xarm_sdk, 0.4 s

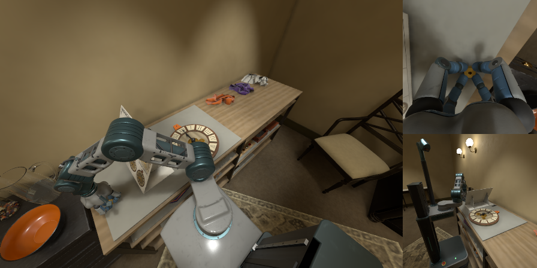R 437 326 856, 0 0 -100, 39 92 0, 20, tips 0 -20 156, 20 0 156, 0 19 156, -19 0 156. Base. Head -41 48. Camera 0 112 1565, 51 -44 -74, -65 -76 0
arm.set_servo_cartesian([436.8, 325.7, 856.1, 179.9, 0.0, 157.0])
arm.set_gripper_position(106)
arm.move_thumb(0.0, -19.7, 155.7)
arm.move_index(20.1, 0.0, 155.9)
arm.move_middle(0.0, 19.3, 156.3)
arm.move_ring(-19.0, 0.0, 156.0)
base.move(0.0, 0.0, 0.0)
head.move(-40.6, 48.0)

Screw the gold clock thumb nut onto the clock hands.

arm.set_servo_cartesian([389.9, 277.5, 903.7, 179.8, 0.0, 162.3])
arm.set_gripper_position(29)
arm.move_thumb(0.0, -11.7, 152.3)
arm.move_index(6.3, 0.0, 149.0)
arm.move_middle(0.0, 5.1, 149.2)
arm.move_ring(-5.7, 0.0, 149.1)
